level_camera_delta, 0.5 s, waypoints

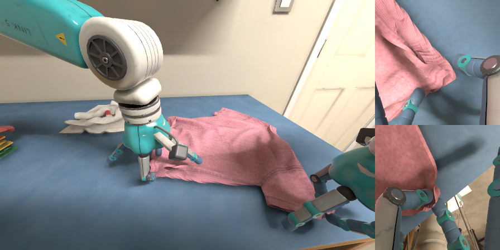R 228 224 89, 0 100 0, 10 0 -100, 0, tips 0 -15 121, 83 0 119, 0 -2 122, -76 0 122. L -72 220 194, 0 100 9, -2 9 -100, 48, tips 0 31 123, 96 0 108, 0 -31 123, -96 0 109. Base. Head 3 32. Camera 254, 0 52 85, 100 0 0

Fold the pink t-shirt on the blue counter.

R500500500t500522485i502500498m500469468r500500500 L499515500500500500498t500500500i500500500m500500500r500500500 B500500500 E499500
